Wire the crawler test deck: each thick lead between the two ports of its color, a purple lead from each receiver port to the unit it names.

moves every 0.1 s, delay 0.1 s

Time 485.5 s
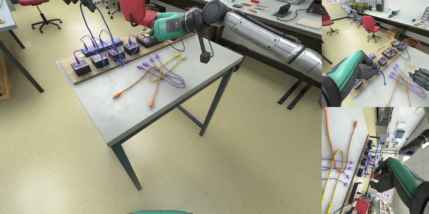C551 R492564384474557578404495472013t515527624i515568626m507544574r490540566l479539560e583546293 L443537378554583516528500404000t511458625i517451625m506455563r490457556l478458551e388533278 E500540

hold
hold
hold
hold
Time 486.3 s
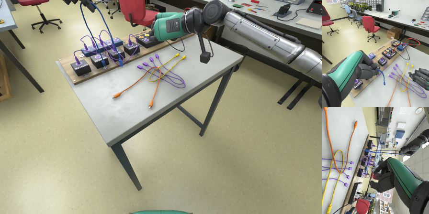C551 R492564384474557578404495472013t515527624i515568626m507544574r490540566l479539560e583546293 L443537378554583516528500404000t511458625i517451625m506455563r490457556l478458551e388533277 E500540

L504501485
L505502482
L505507481500501500500
L506510480500502500500
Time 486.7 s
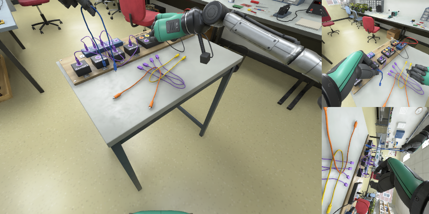C551 R492564384474557578404495472013t515527624i515568626m507544574r490540566l479539560e583546293 L445538372554582516528501404000t511458625i517451625m506455563r490457556l478458551e385533274 E500540

L506513479499503500500
L506515477499504500500
L506517476500505500500
L506519475500506500500
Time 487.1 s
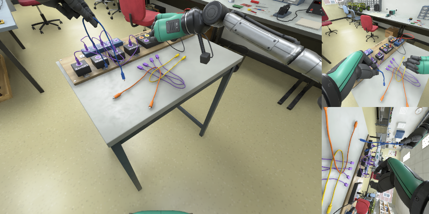C551 R492564384474557578404495472013t515527624i515568626m507544574r490540566l479539560e583546293 L448543364555582514525500403000t511458625i517451625m506455563r490457556l478458551e381535268 E500540

L506520475500507500500
L506521476500508500500
L506522477500509500500
L506523477499509500500
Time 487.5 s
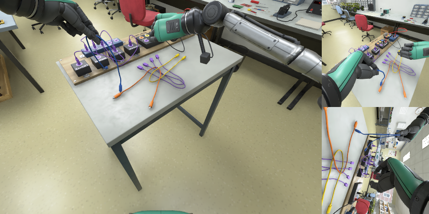C551 R492564384474557578404495472013t515527624i515568626m507544574r490540566l479539560e583546293 L450551354556582510516501401000t511458625i517451625m506455563r490457556l478458551e376537261 E500540

L506523477499509500500
L506524478500509500500
L506524479500509500500
L506525479500509500500
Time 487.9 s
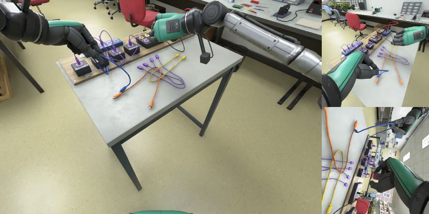C551 R492564384474557578404495472013t515527624i515568626m507544574r490540566l479539560e583546293 L453560344556582503504501400000t511458625i517451625m506455563r490457556l478458551e373539254 E500540

L506525479500509500500
L506526479500509500500
L506526480499509500500
L505526481499509500500
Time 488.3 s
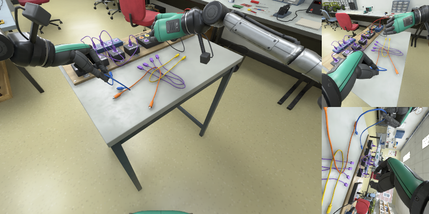C551 R492564384474557578404495472013t515527624i515568626m507544574r490540566l479539560e583546293 L455570336556583496491501400000t511458625i517451625m506455563r490457556l478458551e371540248 E500540

L505526482500509500500
L505525483500508500500
L505524485500508500500
L504522487500507500500
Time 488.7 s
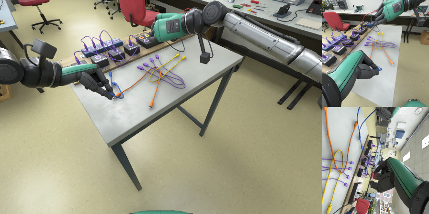C551 R492564384474557578404495472013t515527624i515568626m507544574r490540566l479539560e583546293 L457581328555582489480500402000t511458625i517451625m506455563r490457556l478458551e370541245 E500540

L503520488500507500500
L502518489500506500500
L502516490500505500500
L502514492500504500500
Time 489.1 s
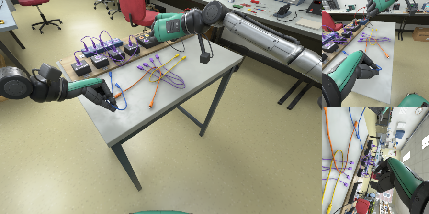C551 R492564384474557578404495472013t515527624i515568626m507544574r490540566l479539560e583546293 L459589323554582484471501404000t511458625i517451625m506455563r490457556l478458551e370542244 E500540

L502512493499504500500
L502509495500503500500
L501507496500502500500
L501504498
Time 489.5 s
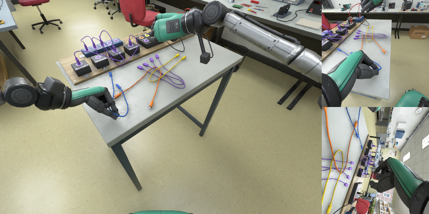C551 R492564384474557578404495472013t515527624i515568626m507544574r490540566l479539560e583546293 L460594320553582481466500406000t511458625i517451625m506455563r490457556l478458551e370543243 E500540

hold
hold
hold
L500502500t505482493i503515493m500500501r500501501l500500501
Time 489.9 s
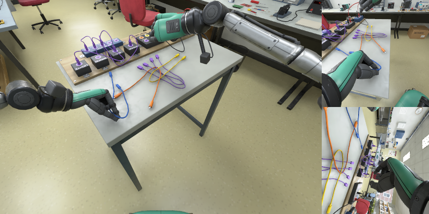C551 R492564384474557578404495472013t515527624i515568626m507544574r490540566l479539560e583546293 L460595320553582480465500406000t511458625i517451625m506455563r490457556l478458551e370543244 E500540

L500504500t505495497i501503498m500501505r500502503l500500503
L500506499t504509499i498487501m500501509r500503505l501502506
L500505500t504515500i498483501m500499508r500502509l501502507
L500504500m500500506
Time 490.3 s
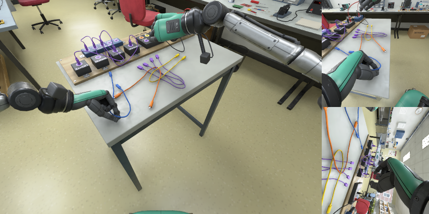C551 R492564384474557578404495472013t515527624i515568626m507544574r490540566l479539560e583546293 L460597319553582480465500406000t512460624i517448625m506456568r490459559l478459554e370543244 E500540

Lm500500502l501501503
Lm500501501l500500501
Lm500501501l500500501
hold
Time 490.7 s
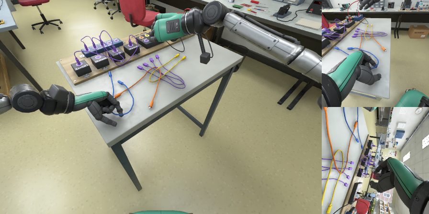C551 R492564384474557578404495472013t515527624i515568626m507544574r490540566l479539560e583546293 L460598320553582480465500406013t515473625i515434626m507456573r490460566l479461559e370544244 E500540

L500498500
L498493500
L495486502500501500500
L492476504
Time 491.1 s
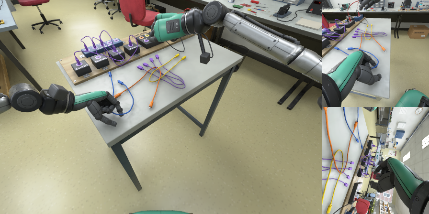C551 R492564384474557578404495472013t515527624i515568626m507544574r490540566l479539560e583546293 L459597320553582480465500406013t515473625i515434626m507457574r490460566l478461560e370543244 E500540

L490469507501501501500
L490465510507503507500
L492464512514507514500e501491506
L495470513519510519500
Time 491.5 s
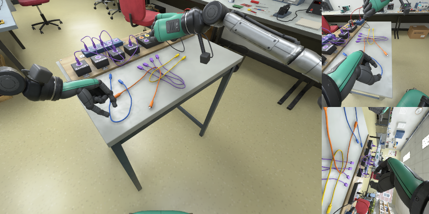C551 R492564384474557578404495472013t515527624i515568626m507544574r490540566l479539560e583546293 L456588322552583481464501407013t515473625i515434626m507457574r490460566l478461560e370541243 E500540

L496478514521511520500
L496487515522511521500
L496492516522511521500
L496497517522511521500
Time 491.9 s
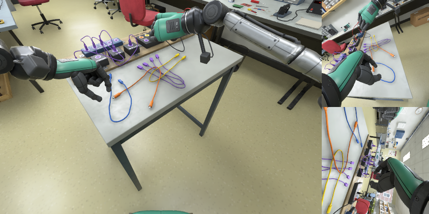C551 R492564384474557578404495472013t515527624i515568626m507544574r490540566l479539560e583546293 L453577329524597502448515416013t515473625i515434626m507457574r490460566l478461560e370539246 E500540

L496500518522510521500
L496502517522510521500
L496504517522511521500
L495505517522511521500
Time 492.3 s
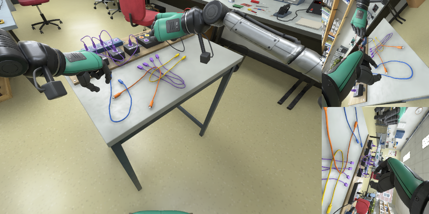C551 R492564384474557578404495472013t515527624i515568626m507544574r490540566l479539560e583546293 L450577337497595530431520430013t515473625i515434626m507457574r490460566l478461560e372540250 E500540

L495505517522511521500
L494505518522511521500
L494506519521511521500
L492507521519509519500
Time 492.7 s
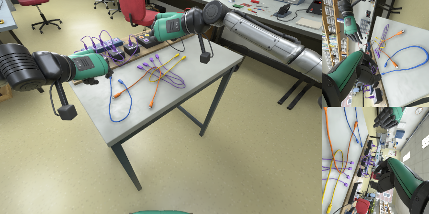C551 R492564384474557578404495472013t515527624i515568626m507544574r490540566l479539560e583546293 L447578345478578558416515448013t515473625i515434626m507457574r490460566l478461560e372542251 E500540

L492506523516508515500
L493505520510505510500
L495503515505502505500e502499506
L497501508e501497504
